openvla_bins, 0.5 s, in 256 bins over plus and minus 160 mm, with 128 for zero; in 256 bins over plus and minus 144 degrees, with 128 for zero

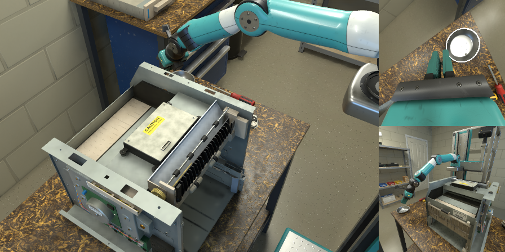R -80 -224 1298, -29 23 93, 84 -40 36, 8. Camera 941, 0 -68 -73

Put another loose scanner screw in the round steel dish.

154 130 157 129 130 131 1
